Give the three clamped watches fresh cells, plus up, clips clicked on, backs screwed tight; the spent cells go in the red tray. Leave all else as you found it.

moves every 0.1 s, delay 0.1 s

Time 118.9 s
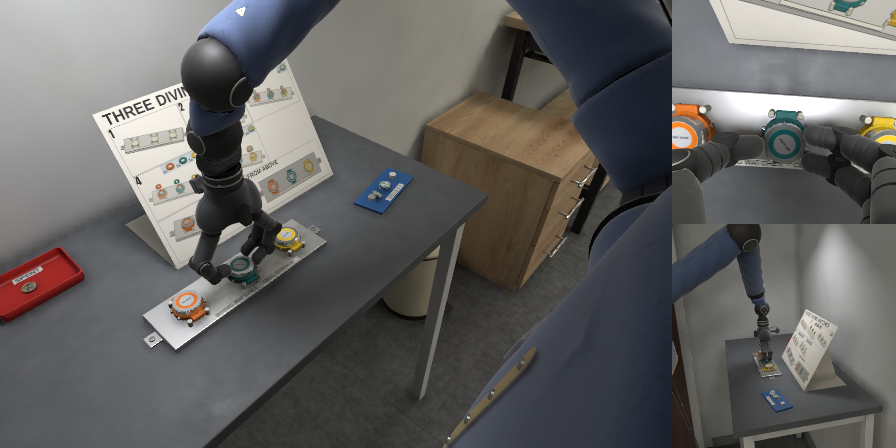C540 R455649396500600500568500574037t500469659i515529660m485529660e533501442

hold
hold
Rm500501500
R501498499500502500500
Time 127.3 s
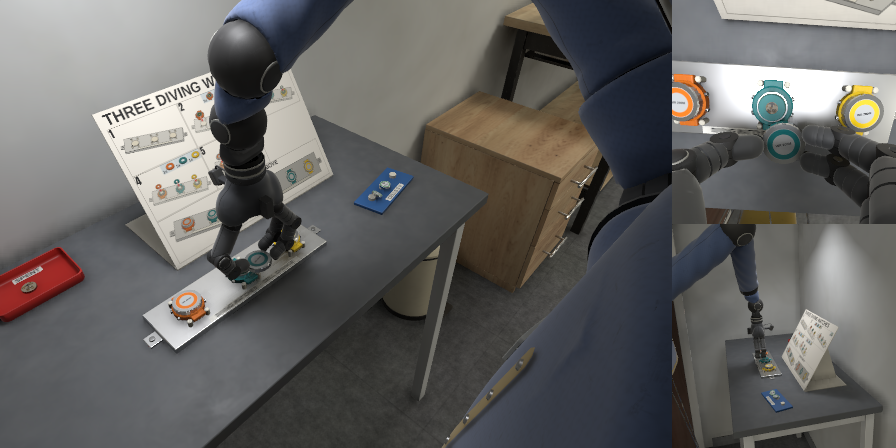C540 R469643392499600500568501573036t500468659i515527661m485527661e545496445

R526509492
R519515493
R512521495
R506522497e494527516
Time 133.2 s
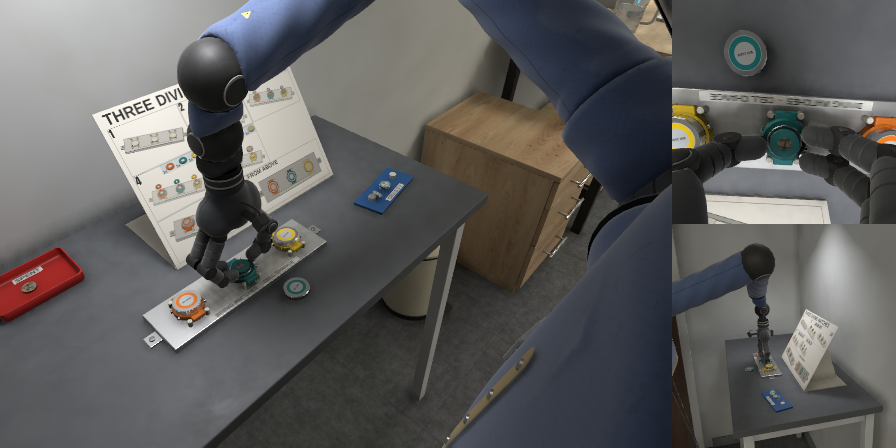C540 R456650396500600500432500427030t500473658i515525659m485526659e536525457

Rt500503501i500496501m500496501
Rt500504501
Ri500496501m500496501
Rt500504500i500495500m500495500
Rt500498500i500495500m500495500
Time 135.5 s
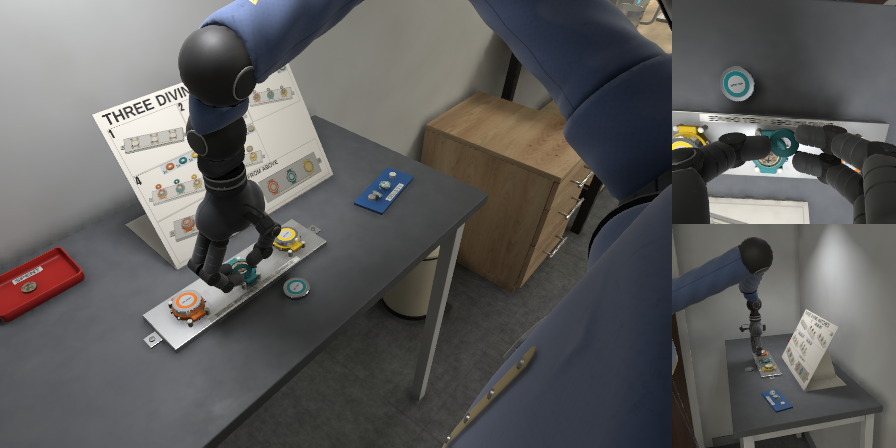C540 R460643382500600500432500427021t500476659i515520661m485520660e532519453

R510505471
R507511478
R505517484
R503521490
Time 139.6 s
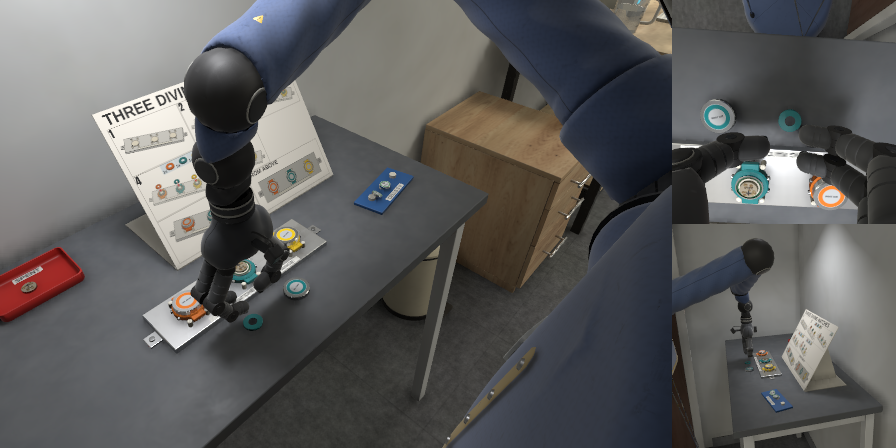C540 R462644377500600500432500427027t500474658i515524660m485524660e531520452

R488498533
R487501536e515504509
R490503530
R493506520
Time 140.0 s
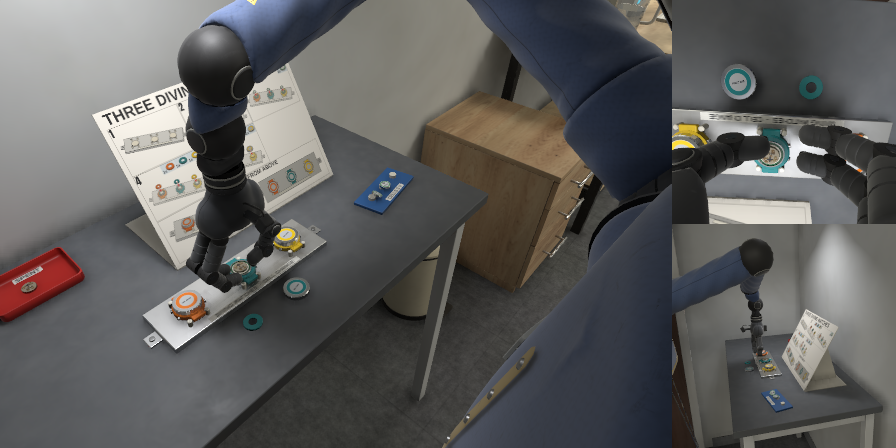C540 R457644392501600499432500427027t500474658i515524660m485524660e537521456

R496507509
R498506503
hold
hold
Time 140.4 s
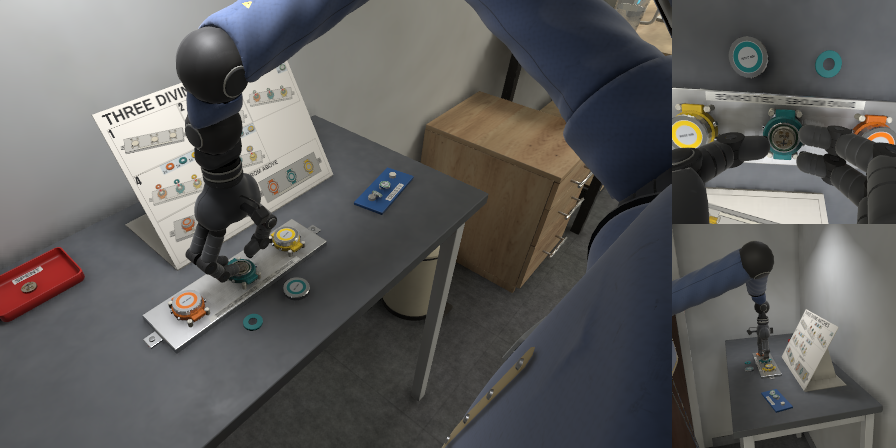C540 R456647396501600500432500427027t500474658i515524660m485524660e537523457

R501499499
hold
Rt500503500i500497500m500497500
R500502499t500502499i500498499m500498499
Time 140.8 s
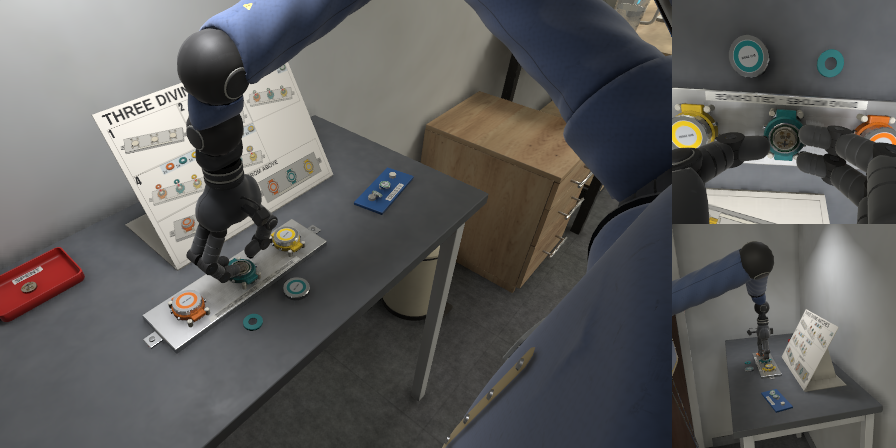C540 R456647396500600500432500427027t500474658i515524660m485524660e537523457

R500506499t500503500i500498500m500497500
R500507499t500502499i500498499m500498499
R500505499t500501501i500499500m500499500
R501502499t500501499i500498499m500498499
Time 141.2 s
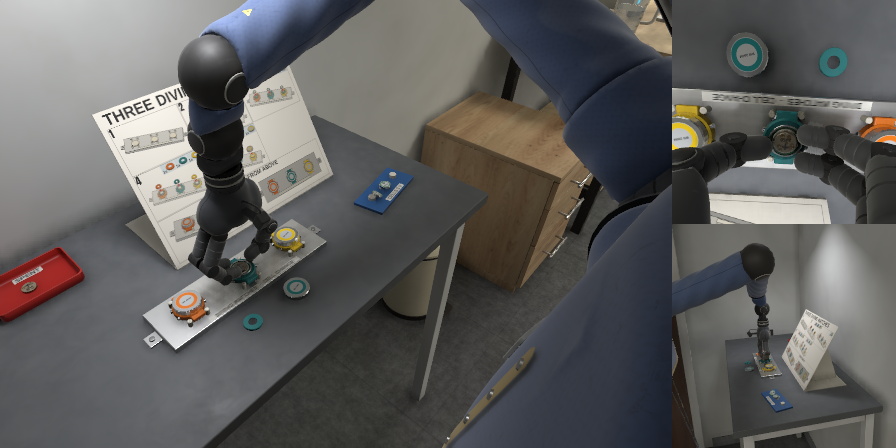C540 R456650396500600500432500427021t500478658i515521660m485521660e536525457

Rt500499501i500501501m500500501
Rt500500501i500500501
hold
Rt500504500i500496500m500496500
Rt500505500i500495500m500495500
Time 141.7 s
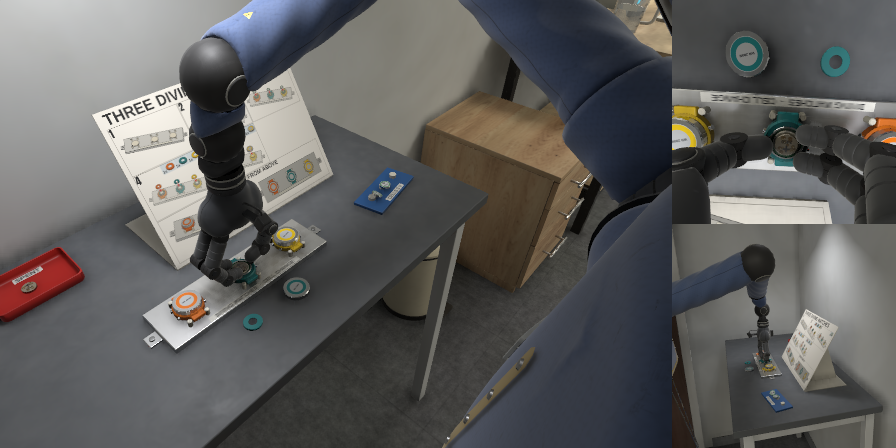C540 R456650396500600500432500427021t500477659i515521660m485521660e536525457

Ri500495500
Rt500504500i500495500m500495500
Rt500498500i500499500m500501500
Rt500500499i500499499m500499499
Rt500502498i500498498m500497498
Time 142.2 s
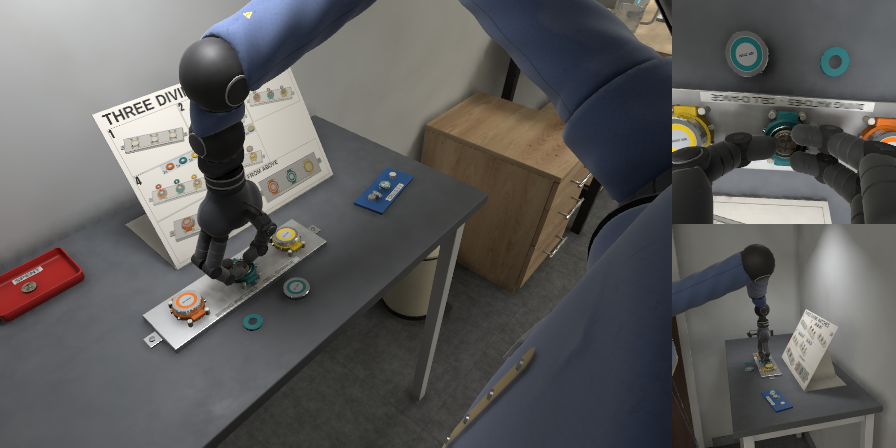C540 R456650396500600500432500427013t500481659i515516660m485517660e536525457

Rt500504498i500497498m500496498
hold
Rt500504498i500496498m500495498
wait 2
R500496499
R500492499
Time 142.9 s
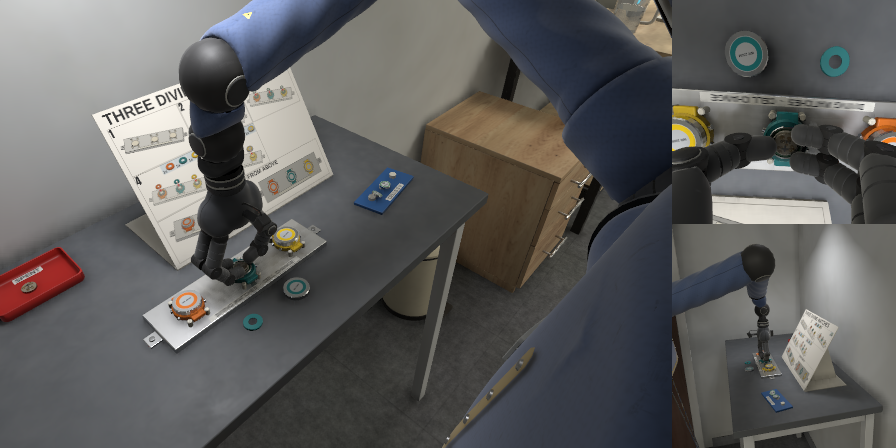C540 R456650396500600500432500427013t500481658i515516660m485517660e536525457

R499486498
R497482496500499500500
R492480493e497487493
R486481489500498500500
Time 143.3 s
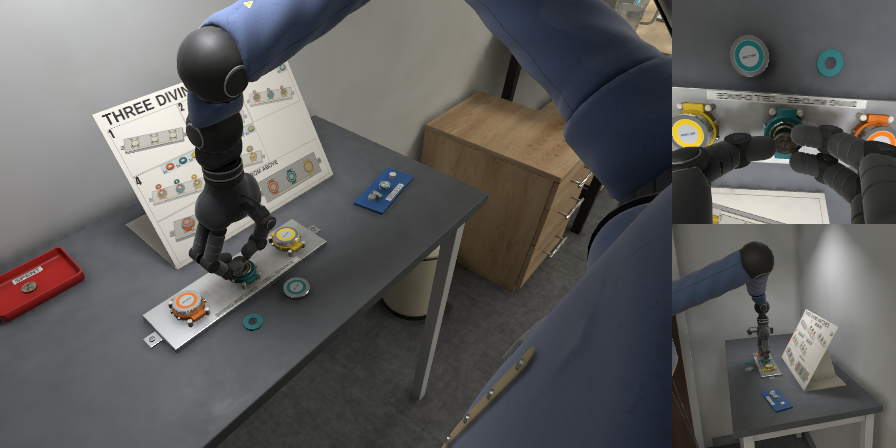C540 R455645396500600500433500426013t500481658i515516660m485517660e537521456

R479487484
R472493479500498500500
R463496474500498500500
R457498470500498500500e457500473
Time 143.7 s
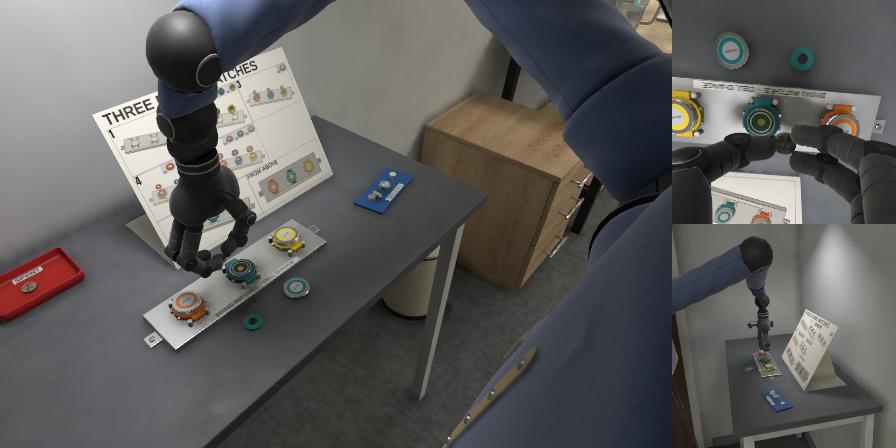C540 R445640389501600500435500424013t500481658i515516660m485517660e525519449

R454499467500498500500e456500470
R456499468501498501500e459502470
R461499475501498501500e466505475
R465498483500497501500e474504479
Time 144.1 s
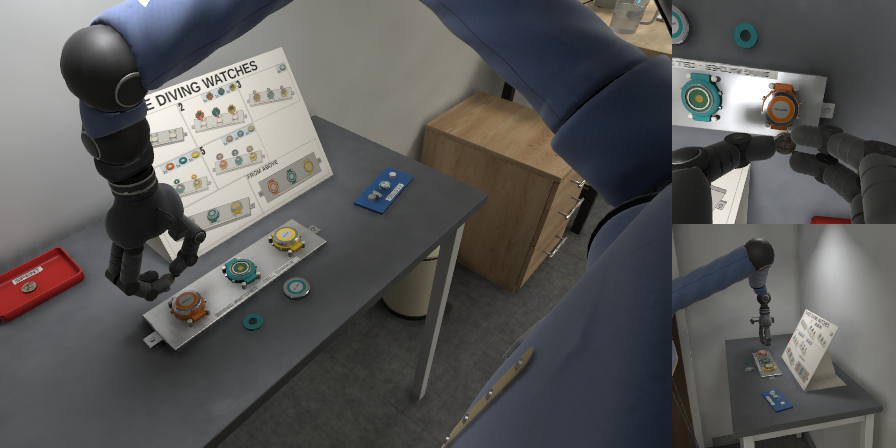C540 R426640376501600500437501422013t500481658i515516660m485517660e507519436

R467498491
R467499498500498501500
R465499505500498501500
R462499510500498501500
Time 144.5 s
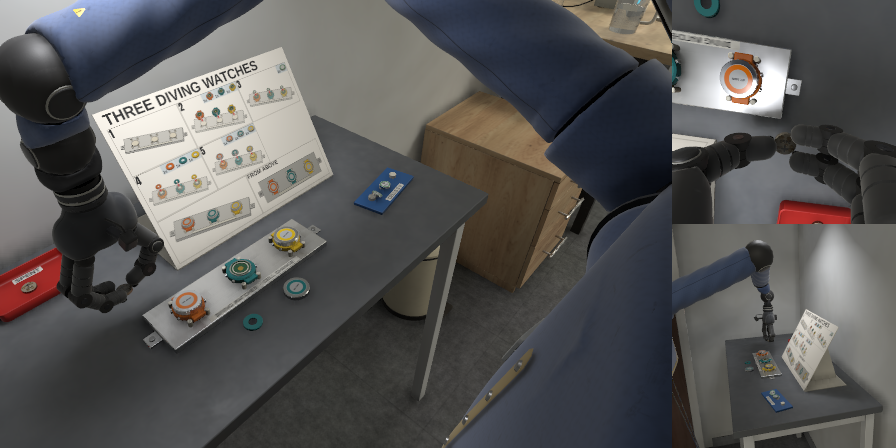C540 R411640374501600500440501420013t500481658i515516660m485517660e498521428

R456499516501498501500e479505480
R449499520501498501500e475506475
R447499521501498501500e473509472
R448499521500498501500e472512470
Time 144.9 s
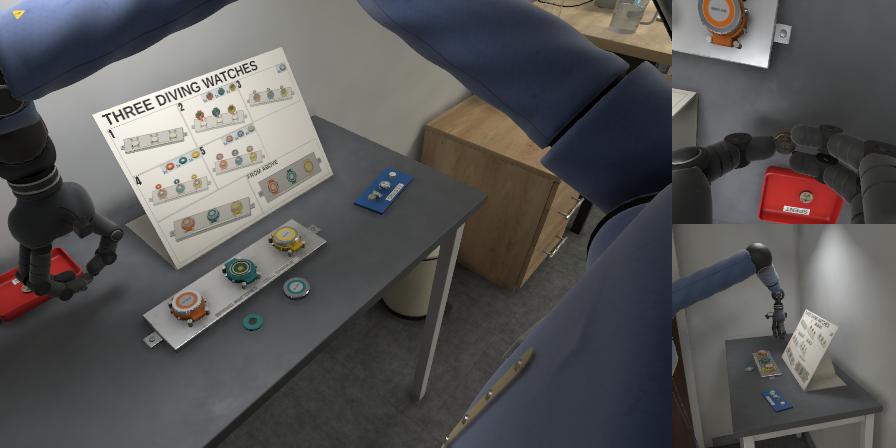C540 R392640382501600500442500419013t500481658i515516660m485517660e488523418

R449499521501498501500
R451499521501498501500
R459501516501498501500
R469505513501498501500
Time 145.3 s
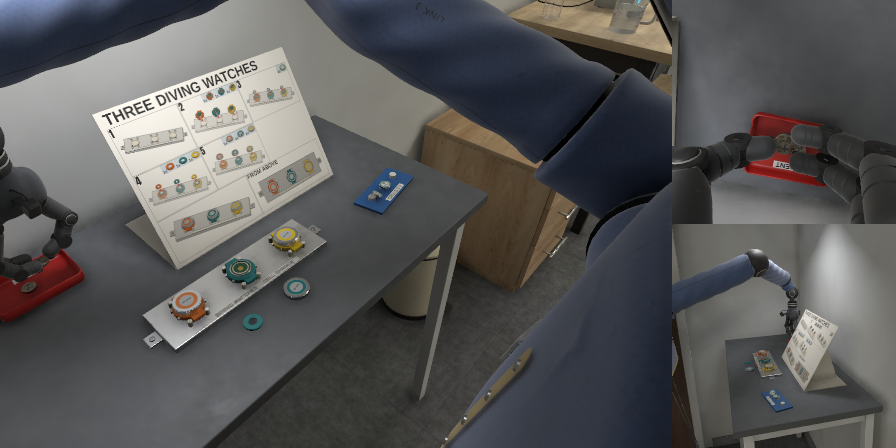C540 R370640391502600499445500417013t500481658i515516660m485517660e476529403

R479511509502498502500
R485515506501498502500
R492516503
R497514501501499501500
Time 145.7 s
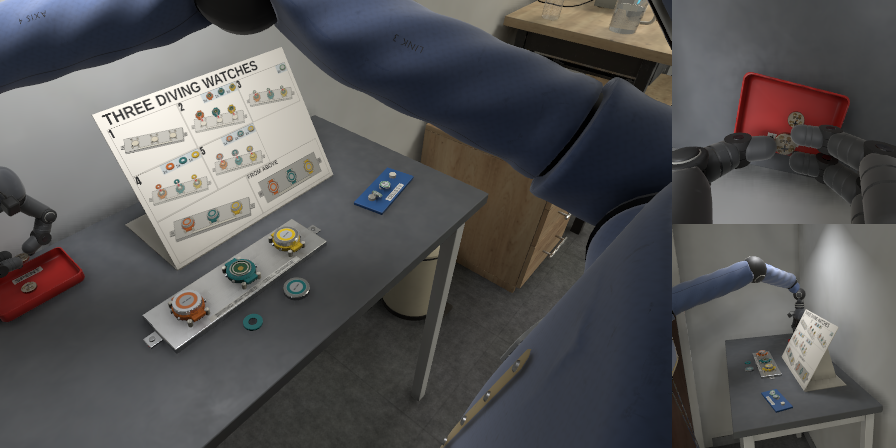C540 R361646395501600499447500415013t500481658i515516660m485517660e470536397

R500507500
hold
hold
R501499499t500505497i500497499
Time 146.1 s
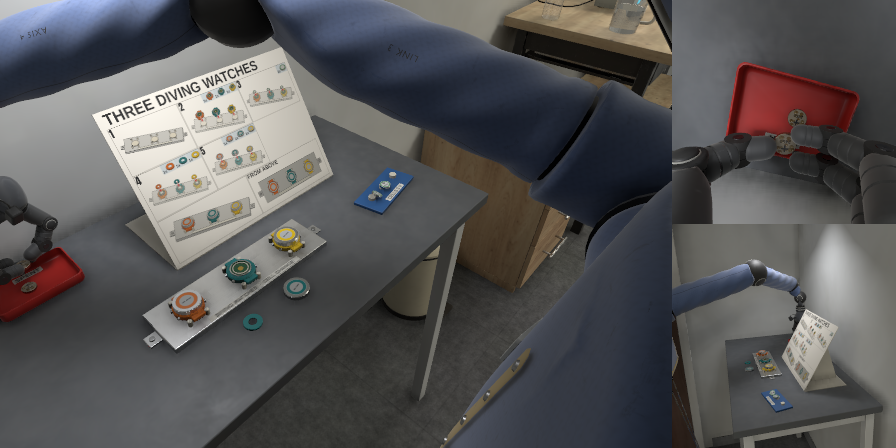C540 R361648395500600500448500415013t500481658i515516660m485517660e470537398

R501501499
R501505500
R501509500
R501513500
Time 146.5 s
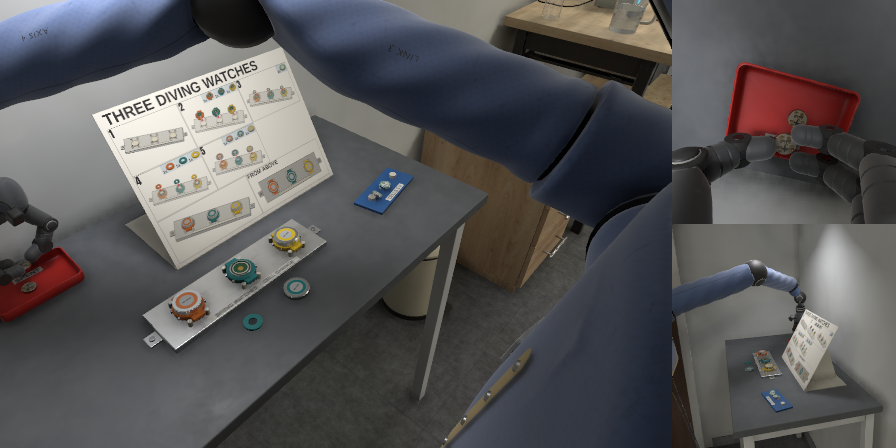C540 R361650395500600500448500415013t500481658i515516660m485517660e470539398

R501514499e495511497
R501511499
R500506498
R501502499
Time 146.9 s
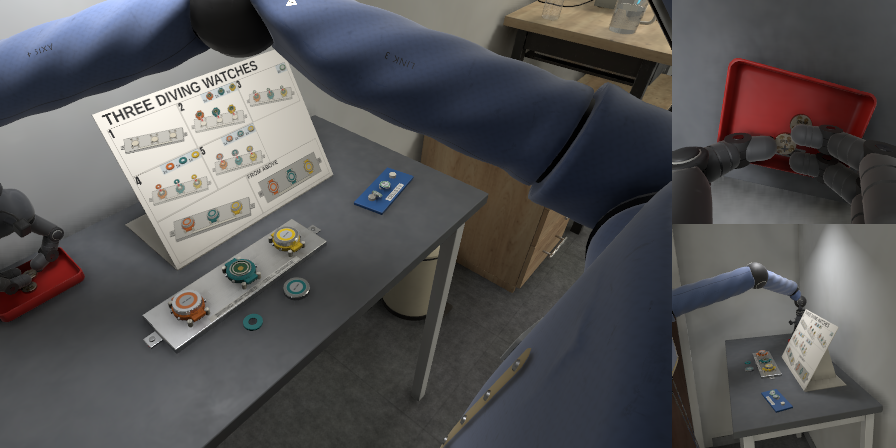C540 R361656395500600500448500415013t500481658i515516660m485517660e469541398

hold
hold
hold
Rt500503499i500499500m500498499
Rt500501500i500499500m500499500
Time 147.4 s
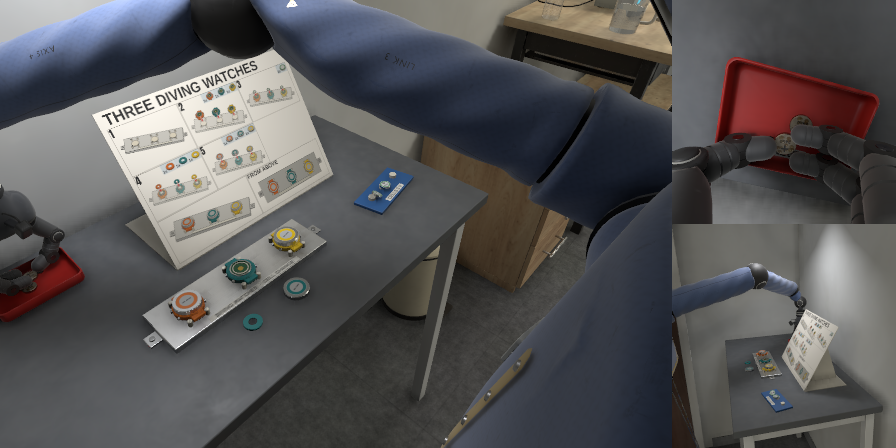C540 R361656395500600500448500415013t500481658i515516660m485517660e469541399

Rt500498500i500502500m500502500
Rt500497500i500503500m500503500
hold
hold
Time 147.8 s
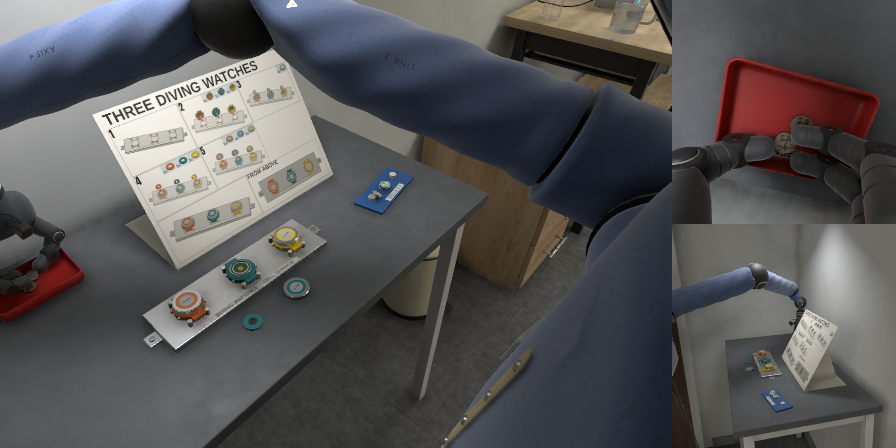C540 R361656396500600500448500415018t500478659i515517659m485519660e469541399

hold
Ri500503501
hold
Ri500503502
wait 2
R501497499
R501493499
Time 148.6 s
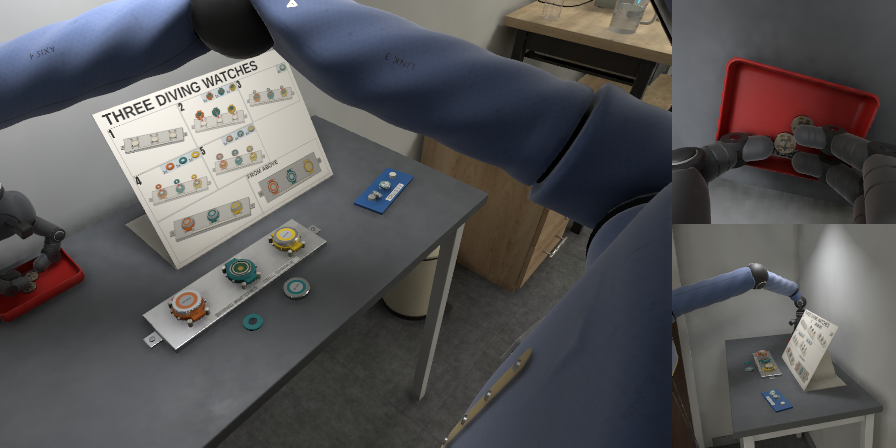C540 R361656395500600500448500415019t500478659i515519660m485519660e469541399

R500486499
R501480499t500501500
R503475498500498500500
R506472497500495500500i500500499
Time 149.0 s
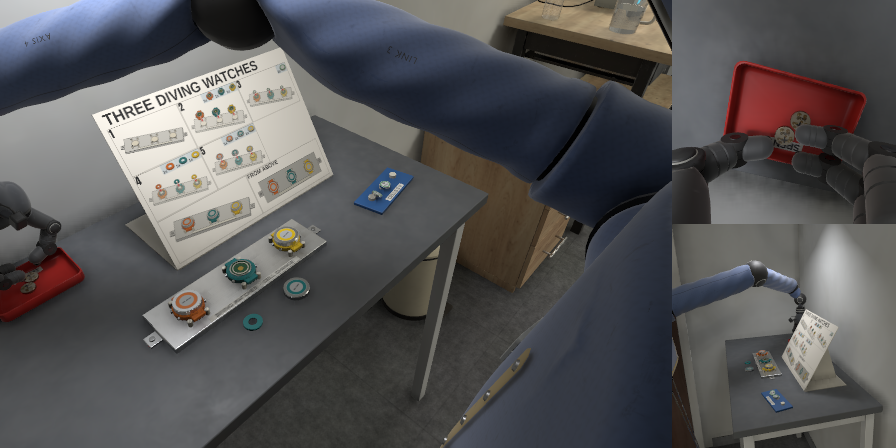C540 R361649395500600500449500414019t500478659i515520661m485519660e471537398

R512475494500493500500
R517480492500492499500
R524488490500491499500e514482512
R531493486500491500500e518481519
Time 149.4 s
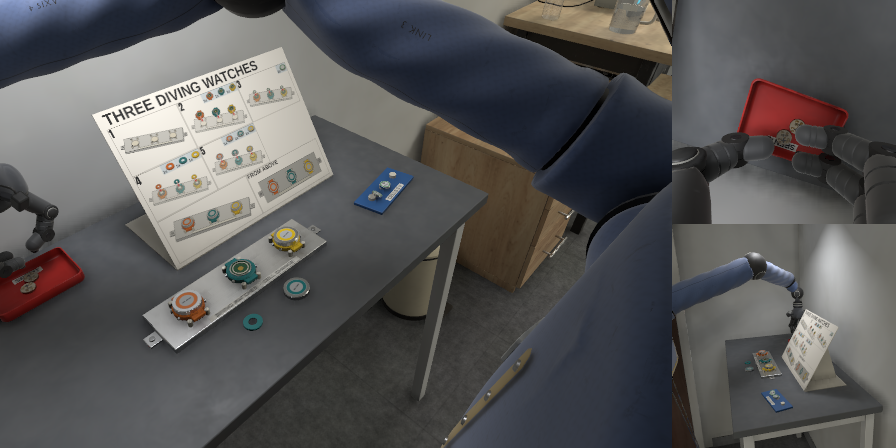C540 R368641392500600500459500409019t500479659i515520660m485519660e476527402

R541497482500491500500
R549498479499491499500
R553499477499491499500
R553499476499491499500e526487526
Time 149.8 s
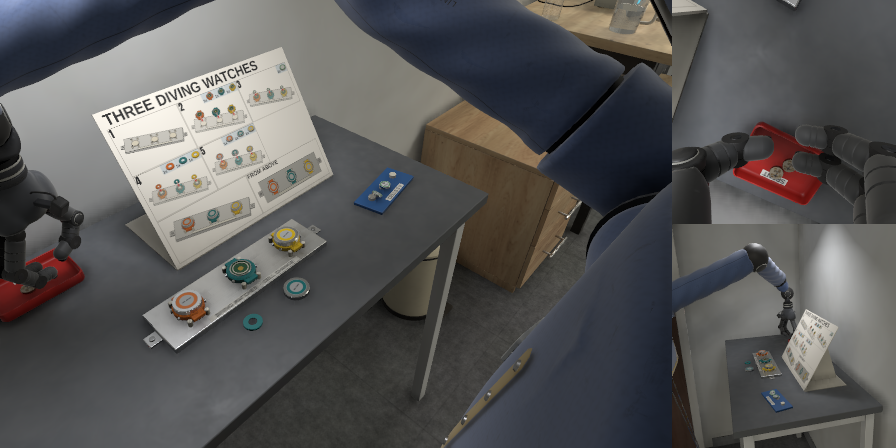C540 R387640384500600501472501404019t500479659i515520660m485519660e488519415

R553499475499491499500e524487522
R552499476500491499500e522490520
R544499482500492499500e519493516
R537500487499492499500e516495513
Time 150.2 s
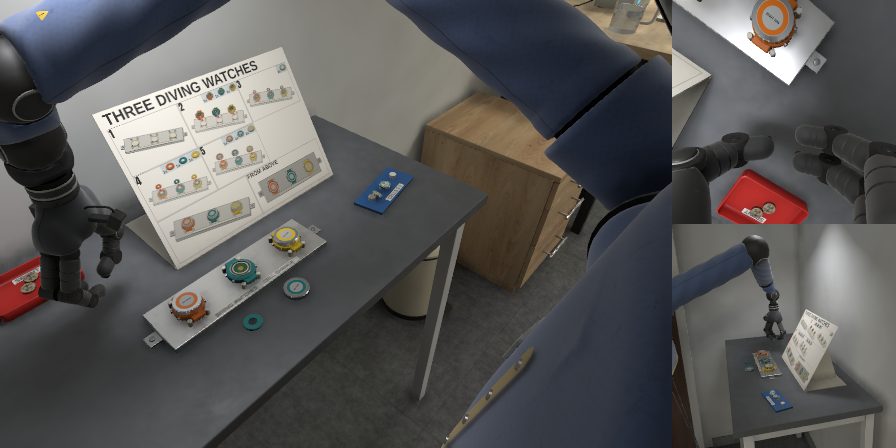C540 R410640374499600501486501401019t500479659i515520660m485519660e499513424

R533500494499491498500
R532499501499491499500
R530499509500491499500
R530499516500491499500
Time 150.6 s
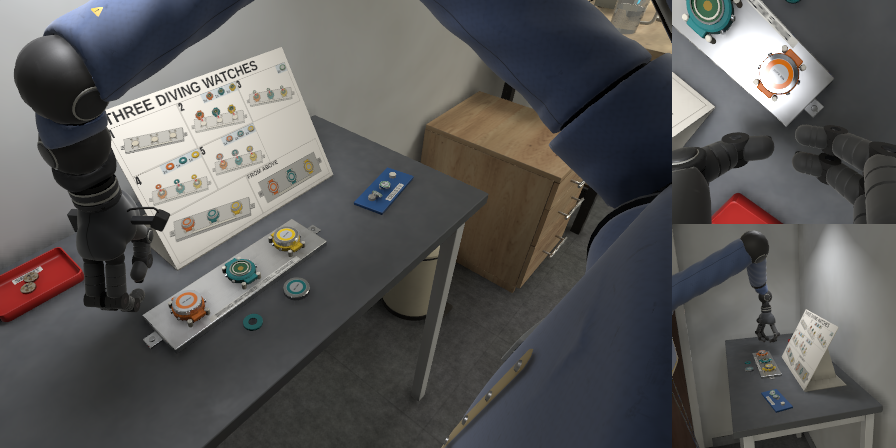C540 R422640376499600501498501400019t500479659i515520660m485519660e507510430

R534499524500491499500e530495523
R540499531500491499500e538494527
R543499535500492499500e543495529
R543499537500492499500e545497528
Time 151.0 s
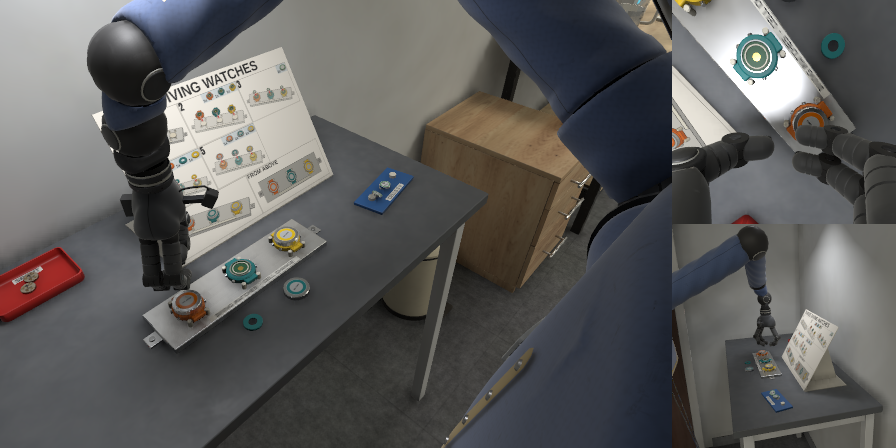C540 R438640388500600500511501401019t500479659i515520660m485519660e523508441

R543499536500491499500e545497526
R543499536500491499500e547498524
R542498535500491500500e549499523
R543499536500491499500e549501521
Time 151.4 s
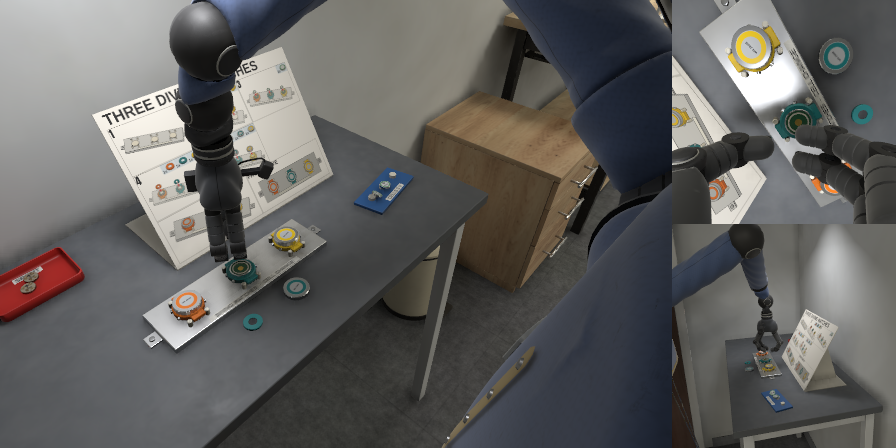C540 R457640404499600500524500403019t500479659i515520660m485519660e544506451

R544498537501491499500e550501519
R543499536501492499500e551503518
R543499536501492499500e551504516
R543499536501491499500e553505515
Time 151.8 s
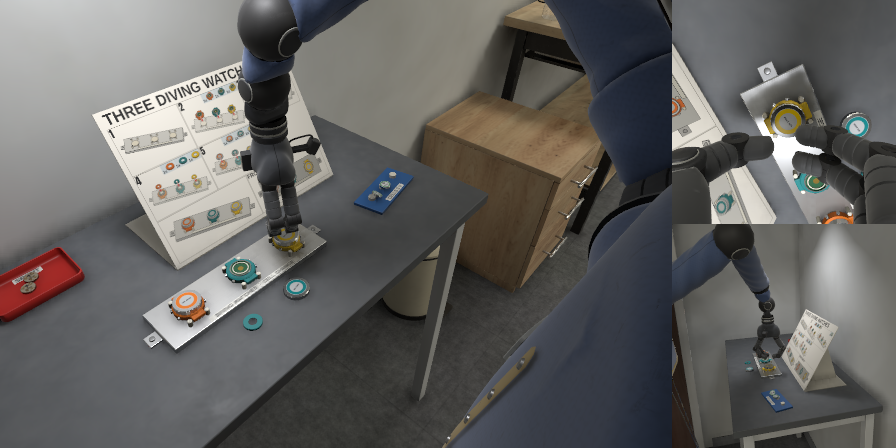C540 R476640420500600500536500407019t500479659i515520660m485519660e567507459

R543499536500491499500e554506512
R543499536500491499500e554507510
R543499536501492500500e554509508
R543498536501492500500e554511506
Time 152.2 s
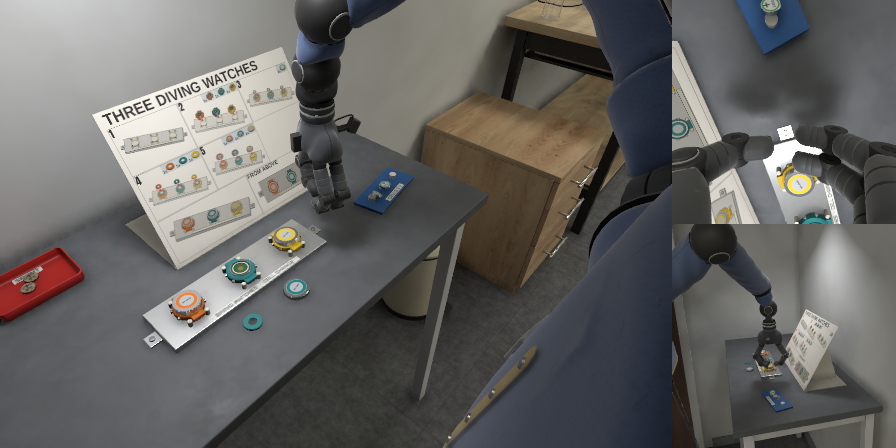C540 R494640436499600500548500412019t500479659i515520660m485519660e591510463

R543498536501491499500e554513504
R543499536501491499500
R541499535501491499500e551528506
R538499532501491499500e548530506
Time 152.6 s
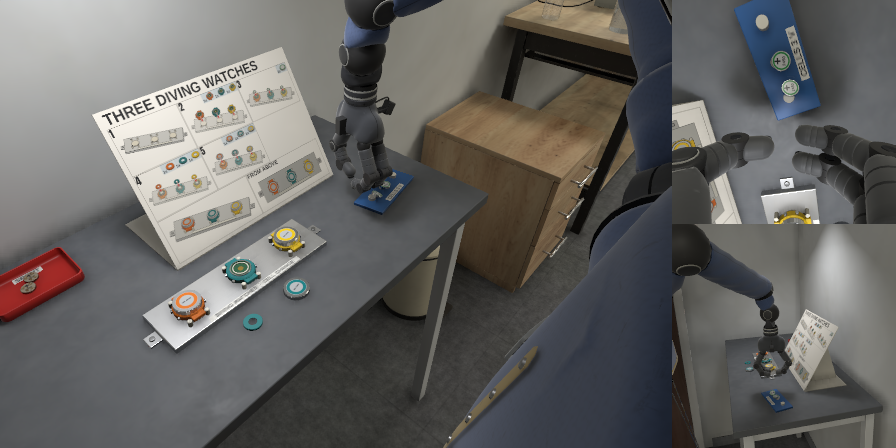C540 R513640452499600499560500420019t500479659i515520660m485519660e615518465

R531502526501492499500
R522506519501492499500
R515512513501491499500
R511517509501491499500
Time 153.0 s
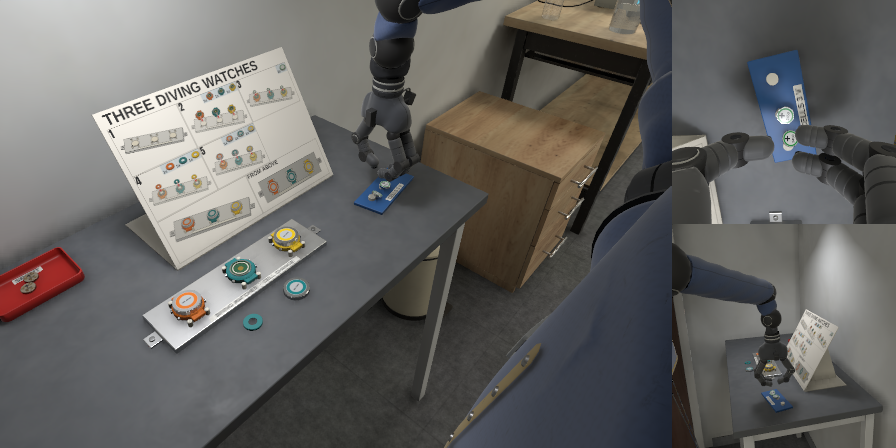C540 R523643461499600499570500428019t500479659i515520660m485519660e627526465

R506516504501493500500
R503513501501496500500
R501506499501498500500e499501500
Re499498499
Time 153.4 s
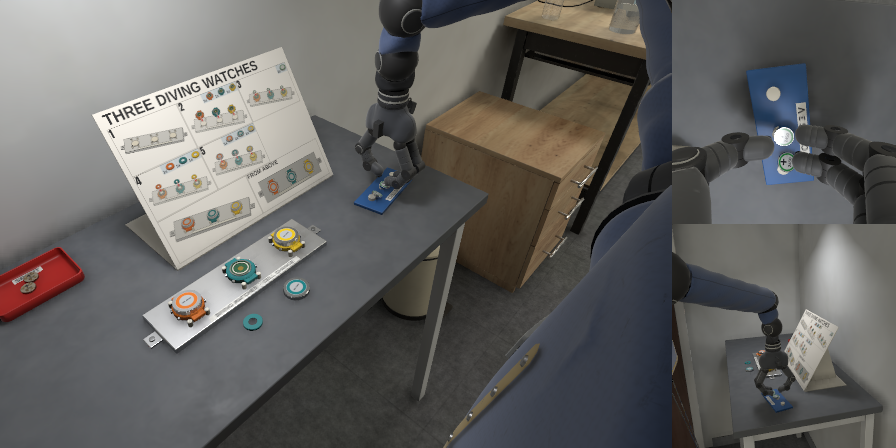C540 R525650463500600500575500434019t500479659i515520660m485519660e628528466

hold
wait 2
R500499499
hold
R499498499
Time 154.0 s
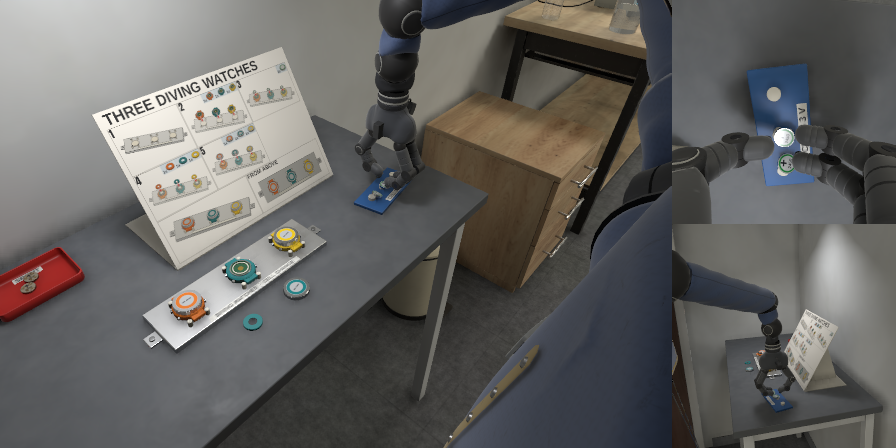C540 R525650463500600500575500434019t500479659i515520660m485519660e628528466

hold
hold
hold
R500504499t500498500i500501500m500502500e502510503
R501509499500501500500e502516505
